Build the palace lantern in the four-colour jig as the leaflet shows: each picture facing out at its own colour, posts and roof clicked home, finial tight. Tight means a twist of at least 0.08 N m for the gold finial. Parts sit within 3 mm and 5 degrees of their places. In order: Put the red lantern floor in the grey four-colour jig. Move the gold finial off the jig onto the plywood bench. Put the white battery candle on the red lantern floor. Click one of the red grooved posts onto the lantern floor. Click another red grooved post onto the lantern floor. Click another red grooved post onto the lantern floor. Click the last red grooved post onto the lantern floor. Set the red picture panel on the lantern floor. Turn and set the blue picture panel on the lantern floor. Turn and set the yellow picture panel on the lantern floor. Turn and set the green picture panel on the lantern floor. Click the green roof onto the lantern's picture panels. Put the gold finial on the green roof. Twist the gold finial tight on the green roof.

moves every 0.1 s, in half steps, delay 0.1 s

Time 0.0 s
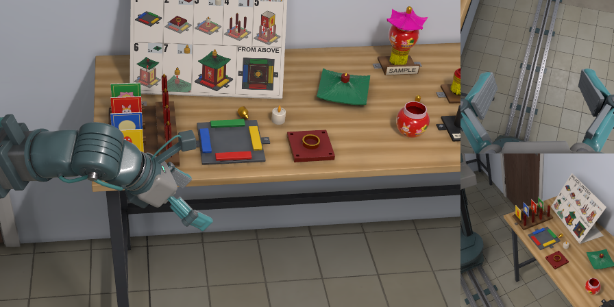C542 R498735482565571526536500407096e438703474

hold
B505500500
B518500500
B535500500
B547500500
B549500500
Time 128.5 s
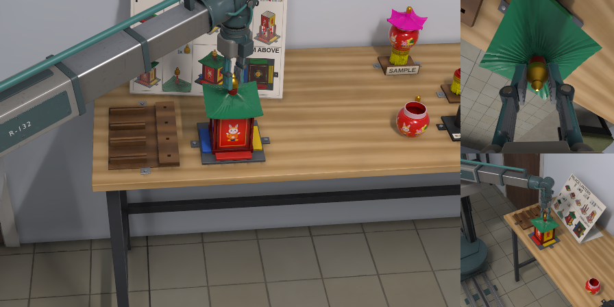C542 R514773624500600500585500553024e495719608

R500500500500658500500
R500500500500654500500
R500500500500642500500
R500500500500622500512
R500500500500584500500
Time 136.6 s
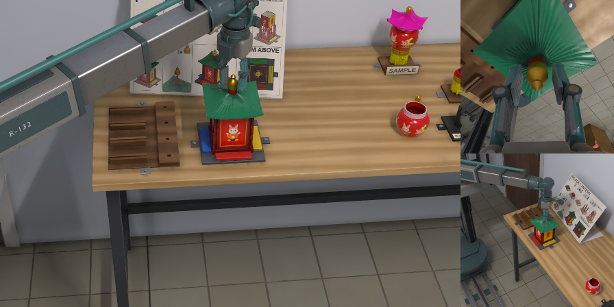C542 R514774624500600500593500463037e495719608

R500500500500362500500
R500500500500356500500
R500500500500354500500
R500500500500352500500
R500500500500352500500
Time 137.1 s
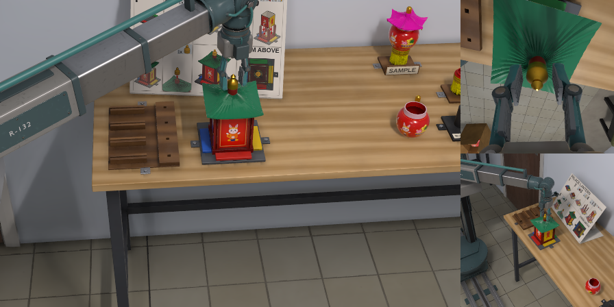C542 R514774624500600500582500557037e495719608

R500500500500352500500
R500500500500354500500
R500500500500354500500
R500500500500354500500
R500500500500356500500
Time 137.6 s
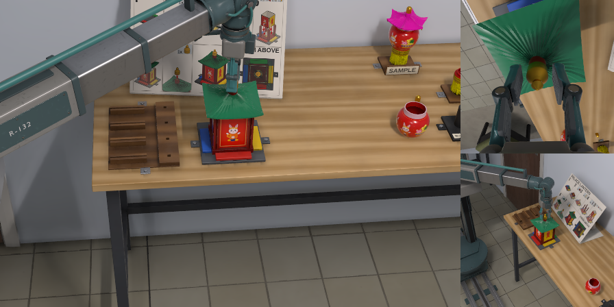C542 R514773624500600500493500600037e495719608

R500500500500366500500
R500500500500384500476
R500500500500422500500
R500500500500458500500
hold
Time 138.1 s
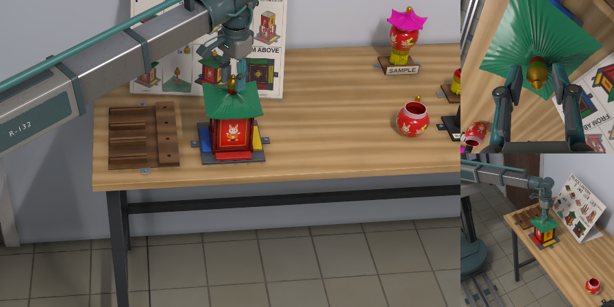C542 R514773624500600500429500570031e495719608

hold
hold
hold
hold
R500502500500526500500
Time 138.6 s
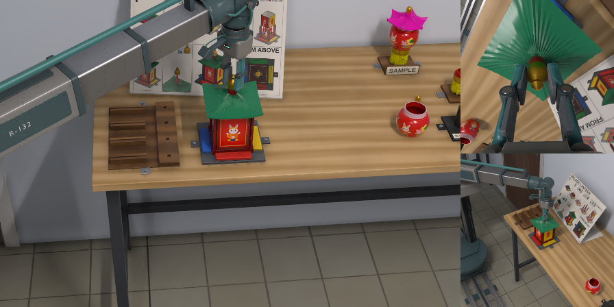C542 R514773624500600500427500569025e495719608

R500502500500552500500
R500502500500580500500
R500502500500598500500
R500502500500608500500
R500502500500612500500
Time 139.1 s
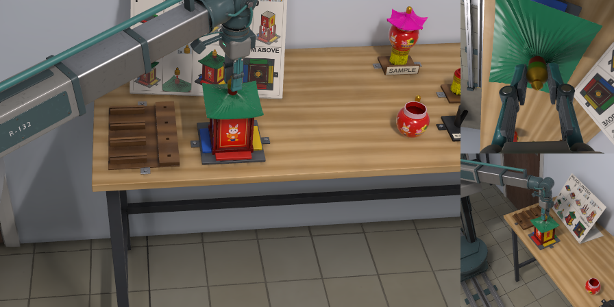C542 R514774624500600500471500596025e495719608

R500502500500614500500
R500502500500614500500
R500502500500614500500
R500502500500614500500
R500502500500614500500
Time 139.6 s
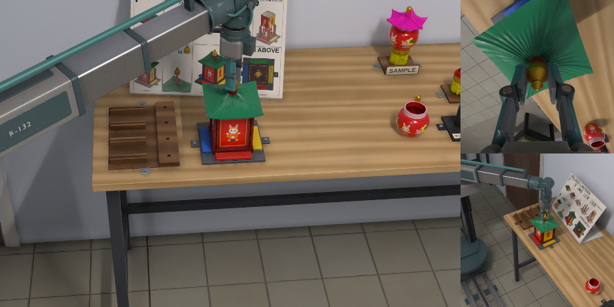C542 R514774624500600500549500587025e495719608

R500500500500614500500
R500500500500604500500
R500500500500590500500
R500500500500560500500
hold
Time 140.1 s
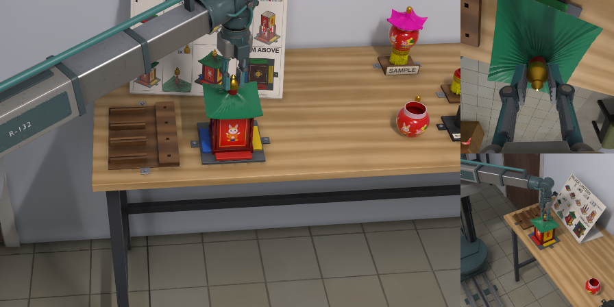C542 R514774624500600500594500535025e495719608

R500500500500514500500
hold
hold
hold
R500500500500500500526
hold
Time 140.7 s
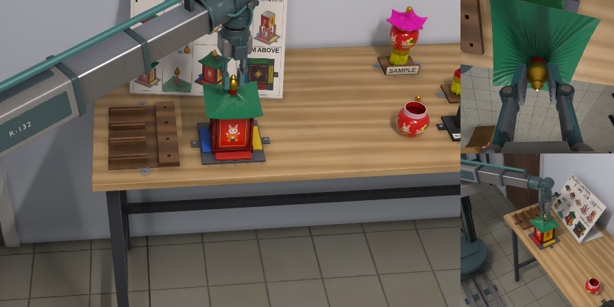C542 R514774624500600500595500532024e495719608

hold
hold
hold
hold
R500490500
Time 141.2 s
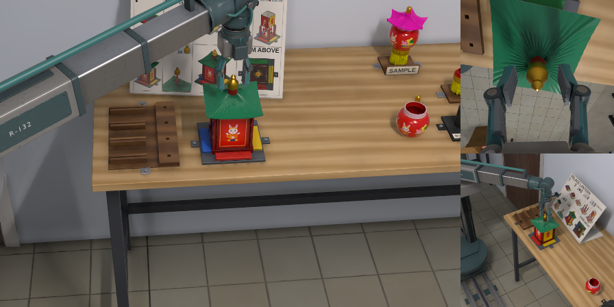C542 R514774624500600500595500532051e495719608

R500472500
R498450500503500497500
R495436497509500490500
R486430490517500482540
R476432479523500473540
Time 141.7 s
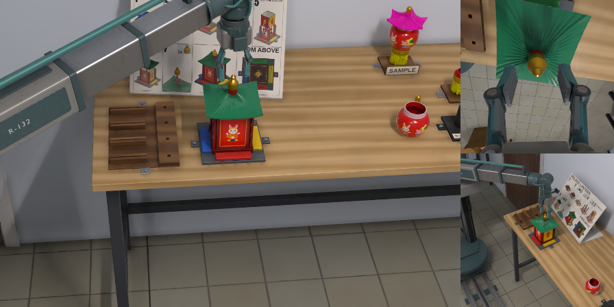C542 R513764624504600504595495532051e492711606

R466438471529500468540
R458446462529500466540
R454456461529500468537
R458466464526500472500
R464474470521500476500
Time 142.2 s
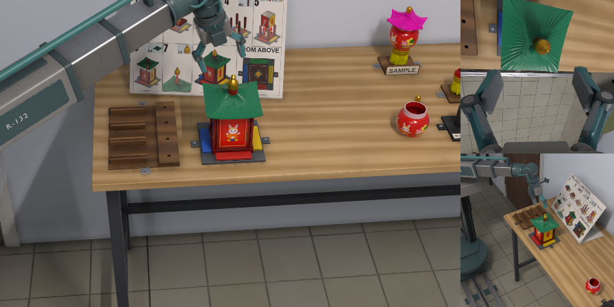C542 R506754617526594523590468528096e472706588

R473480477513500483500
R482488483
hold
hold
hold
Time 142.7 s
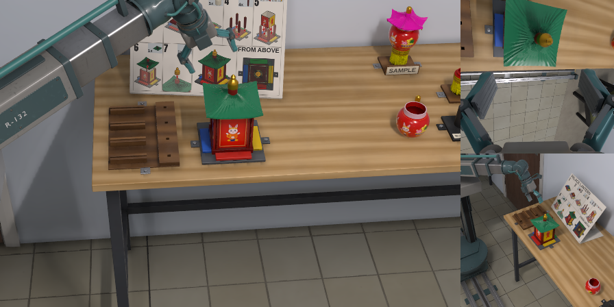C542 R502751614533590528588460526096e465706582

hold
hold
R500500500502500500500
hold
hold
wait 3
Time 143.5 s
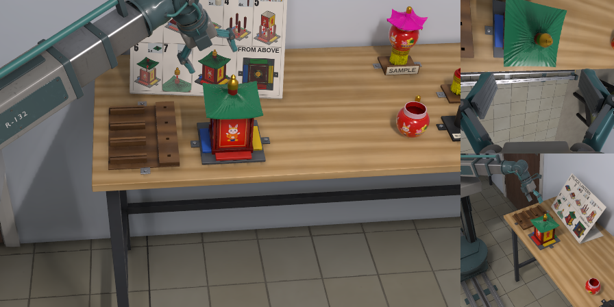C542 R502751614533590529588460526096e465706582

hold
hold
hold
hold
hold
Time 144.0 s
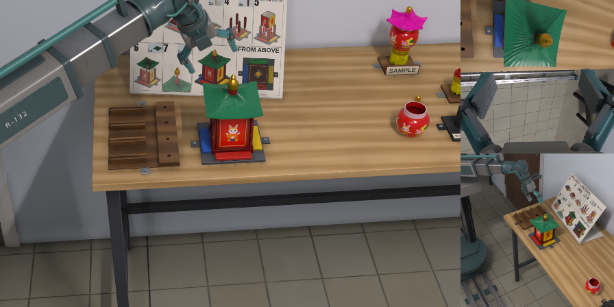C542 R502751614533590529588460526096e465706582

done
